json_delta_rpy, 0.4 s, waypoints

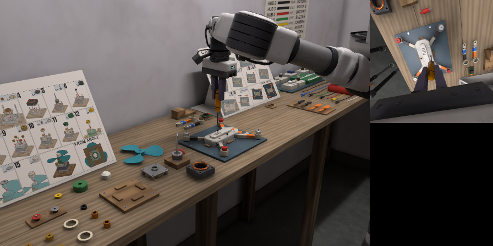R 681 62 161, 0 0 -100, 100 -3 0, 17. Base. Camera -33 947 504, 65 -67 -36, -71 -70 0

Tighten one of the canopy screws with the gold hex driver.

{"arm": {"position": {"x": -2.3, "y": 1.1, "z": -5.6}, "rotation": {"roll": 0.0, "pitch": 0.0, "yaw": 3.5}, "grip": 0.07}}
